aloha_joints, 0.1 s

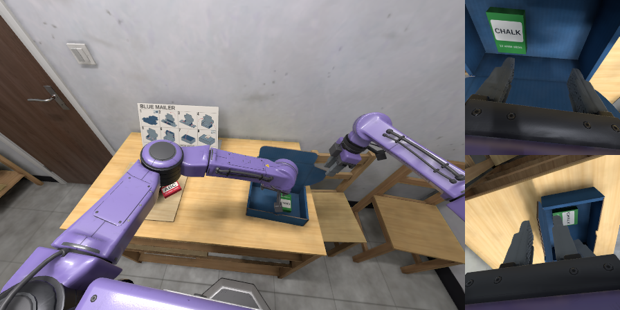R joints 87 54 93 84 -52 -104 -25, 569 -292 218, 0 14 -99, -100 3 0, 30. L joints 88 1 73 81 -86 -82 101, 509 -98 119, 33 -4 -94, 15 99 2, 76. Torso joints 797. Base. Head 9 48. Camera 128 12 731, 66 10 -74, 16 -99 0
[1.531, 0.010, 1.283, 1.408, -1.499, -1.428, 1.767, 0.81, 1.520, 0.937, 1.620, 1.464, -0.911, -1.821, -0.442, 0.32, 0.797, 0.000, 0.000, 0.000, 0.157, 0.839]

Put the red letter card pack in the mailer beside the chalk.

[1.564, 0.269, 1.276, 1.628, -1.470, -1.404, 1.583, 0.81, 1.521, 0.938, 1.620, 1.464, -0.911, -1.821, -0.442, 0.32, 0.796, 0.000, 0.000, 0.000, 0.157, 0.838]
